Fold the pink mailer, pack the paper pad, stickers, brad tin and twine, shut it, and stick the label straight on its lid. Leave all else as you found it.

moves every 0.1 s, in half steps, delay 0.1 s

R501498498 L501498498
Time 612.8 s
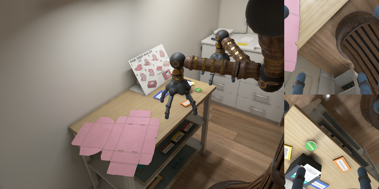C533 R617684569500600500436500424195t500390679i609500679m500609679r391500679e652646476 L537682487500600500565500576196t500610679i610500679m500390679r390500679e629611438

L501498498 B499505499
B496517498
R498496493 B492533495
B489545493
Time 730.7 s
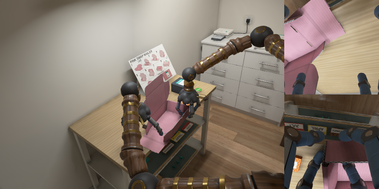C533 R557718515500600500402500481045t500467679i533500679m500532678r468500679e651600515 L484690455508598520460521411196t500610679i610500679m500390679r390500679e492655343

Rt500505500i495500500m500501500r500501500
Rt500511500i489500500r499500500
Rt500512500i488500500
Rt500512500i488500500
Rt500500499i498500498m500497499r504500499
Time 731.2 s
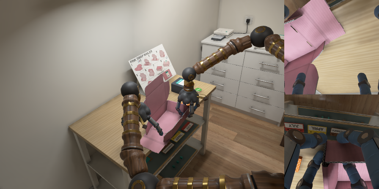C533 R557718515500600500402500481035t500478679i524500679m500533678r467500679e651600515 L484690455508598520460521411196t500610679i610500679m500390679r390500679e492655343

Rt500502497i494500495m500490496r512500496
Rt500505494i489500491m499482492r519500492
Rt500510493i484500490m499479490r522501489
Ri485501491
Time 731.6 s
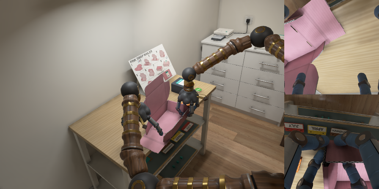C533 R557718515500600500402500481024t500482675i518499675m502527676r473498677e651600515 L484690455508598520460521411196t500610679i610500679m500390679r390500679e492655343

Ri488502493m497485492
Rt500504498i493502496m495486493r516505492
Rm494487493
Rt500499501i500502500m493493497r509505496
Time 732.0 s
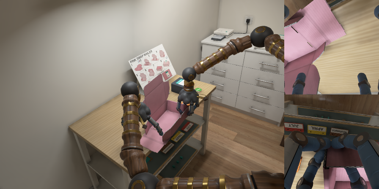C533 R557718515499600500402499481018t500485673i514499673m504524675r475497676e652600515 L484690455508598520460521411196t500610679i610500679m500390679r390500679e492655343

hold
Rm493493497r510505495
Rt500505497i491501495m492485492r518505490
Rt500509494i486501491m492480488r522505486
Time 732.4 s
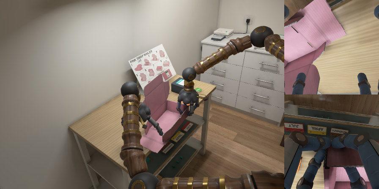C533 R557718515500600500402500481020t500484674i515499673m504524675r475497676e651600515 L484690455508598520460521411196t500610679i610500679m500390679r390500679e492655343

Rt500509494i485501491m492479488r523505486
Rm492479487r524505485
hold
Rt500507496m493483490r522507488
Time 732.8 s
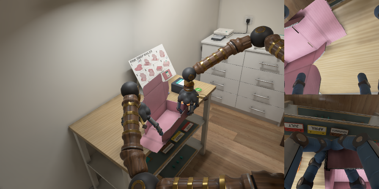C533 R557718515499600500402499481011t500488672i511500671m502519673r478496674e652600515 L484690455508598520460521411196t500610679i610500679m500390679r390500679e492655343

Ri488500492r522506487
Rt500507495m496484490
Rt500507495i487499491m496484489r522505486
Rt500508494m496483489r523506485
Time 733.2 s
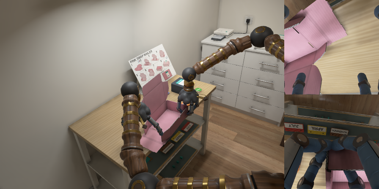C533 R557718515500600500402500481008t500489671i510500671m500518672r479497674e651600515 L484690455508598520460521411196t500610679i610500679m500390679r390500679e492655343

R495498488500502500500i486498491e483502496 L496500490500504500500
R485498471500504500500i483500487m497482488r524506484e472500493 L487502477499512501500
R478496461500504500500t500508494i482500487e465500491 L480502469501516501500
R475496458500504500500t500509493i481499485m497481487r526505483 L479502468501516501500
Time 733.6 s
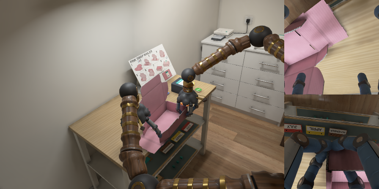C533 R554718511500600500401500484007t500490670i510501671m499517672r480498673e648599514 L481690451509598519453521414196t500610679i610500679m500390679r390500679e491655340

R477498456500504500500t500509494i481499486 L481504466501516501500
R478500458500504500500m498481487 L482504468501516501500
R478498461500504500500m499481487r519507488 L483504469500516503500
R478498461500506500500e465502488 L482502468500516503500
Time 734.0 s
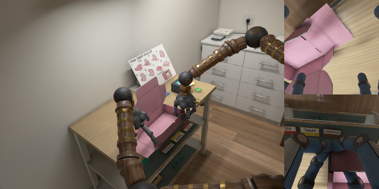C533 R549718502500600500401500487005t500491670i509501670m498516671r484497671e642600512 L477692444510598519443521421196t500610679i610500679m500390679r390500679e490656334

R480498459 L482502468501516501500
R478496461501504501500m500481487 L479502468500516500500
R477496459501506501500 L487502477500512500500
R478498461500506500500
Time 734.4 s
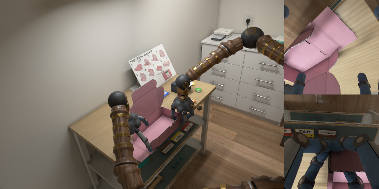C533 R544717493500600500400500491005t500491670i510501670m499516671r485497672e636599510 L473692438512598518434521428196t500610679i610500679m500390679r390500679e490657330

R485500471e472508490
R495504488m501481487r518508488e485506495 L503498500499500501500
R501504499
R503504500
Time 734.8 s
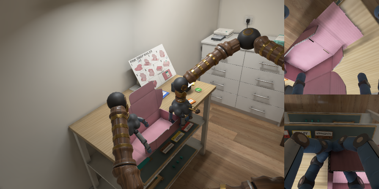C533 R541718490500600500400500492005t500491670i510502670m499516671r485497672e632599509 L472692438511598518433520428196t500610679i610500679m500390679r390500679e490656330

R501504499
hold
Rm502480487
Rr518508488
Ri483499487m502481487r518506488
Rt500504497i491499494m501491494r509504495
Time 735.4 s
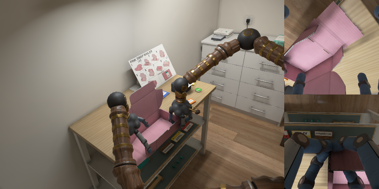C533 R541719490500600500400500492005t500491670i510501670m499516671r485497671e632600509 L473692438511598518433520428196t500610679i610500679m500390679r390500679e490656330

Rt500499500i499500500m499500500r500500501
Ri501500500m500501500r499500500
Rt500499500i502500500m500501500r498500500
Rt500498500i502500500m500502500r498501500
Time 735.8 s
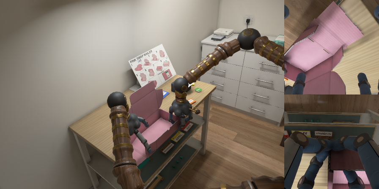C533 R541719489500600500400500492009t500489671i512501671m499518672r483496672e632600509 L473692438511598518433520428196t500610679i610500679m500390679r390500679e490656330

Rt500497500i503500500m500503500r497501500
R503498500t500488504i512499504m500512503r489502503
Rt500485506i517499507m501517506r484503506
Rt500485506i516499506m501513505r487503505
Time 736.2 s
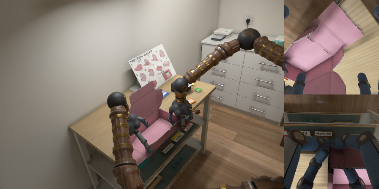C533 R541719490500600500400500492029t500478674i521501674m499528675r474498675e632600509 L473692438511598518433520428196t500610679i610500679m500390679r390500679e490656330

Rt500490504i510499504m501506503r494502503
Rt500494502i505500502m500500501r499501501
Rm500499501r500500501
Rt500498501i502500501m500499501
hold
Rt500498501i503500501m500501501r499500501
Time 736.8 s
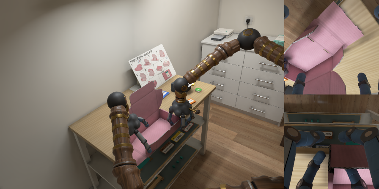C533 R541719490500600500400500492046t500467679i532500678m500533679r467500678e632600509 L473692438511598518433520428196t500610679i610500679m500390679r390500679e490656330

R500488500t500493500i508500500m500507500r493500500
R499474501t500488500i513500500m500512500r488500500
R496464501t500489500m500511500r488500500
R494462503e499486496
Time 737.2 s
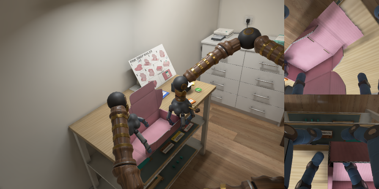C533 R540715490500600500400500492066t500457679i543500679m500543679r458500679e633598509 L473692438511598518433520428196t500610679i610500679m500390679r390500679e490656330

R494448505504500504500e505470493
R493430504511500512500r499500500e517458495
R492430510512492513500m500501500e527480506
R495448518510480508500e522504510
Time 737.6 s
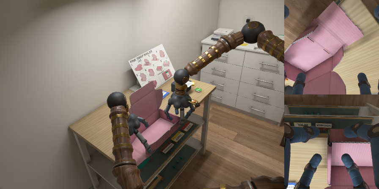C533 R538701491493600506401494490071t500454679i546500679m500546679r454500679e637590508 L473692438511598518433521428196t500610679i610500679m500390679r390500679e490656330

R497468527508470503500e515508508
R497474532507468502500e512502505
R502482544506468500500e515506508
R514494560504468499500e522516513
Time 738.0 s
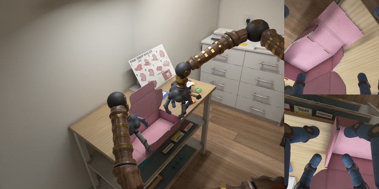C533 R537696499490599509406494466072t500454679i546500679m500546679r454500679e642590510 L472692438511598518433520428196t500610679i610500679m500390679r390500679e490657330

R516500550503476500500
R510500523
R503500503501498499500
hold
